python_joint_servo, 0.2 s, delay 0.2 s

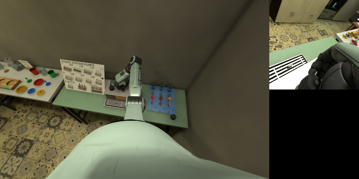R joints 10 39 58 37 -106 -100, 661 14 173, 0 0 -100, -14 99 0, 40, tips 19 26 149, 31 85 150, 9 85 150, -14 52 68. Torso joints 737. Base. Head -8 56. Camera 100 -10 945, 55 -8 -83, -14 -99 0
arm.servo_j([0.168, 0.678, 1.013, 0.640, -1.854, -1.745])
arm.gripper.move(0.040)
arm.move_thumb(0.019, 0.026, 0.149)
arm.move_index(0.031, 0.085, 0.150)
arm.move_middle(0.009, 0.085, 0.150)
arm.move_ring(-0.014, 0.052, 0.068)
torso.move(0.737)
base.move(0.000, 0.000, 0.000)
head.move(-0.141, 0.977)

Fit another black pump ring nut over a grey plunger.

arm.servo_j([0.138, 0.796, 0.734, 0.561, -1.866, -2.069])
arm.gripper.move(0.024)
arm.move_thumb(0.020, 0.038, 0.147)
arm.move_index(0.031, 0.079, 0.149)
arm.move_middle(0.008, 0.078, 0.148)
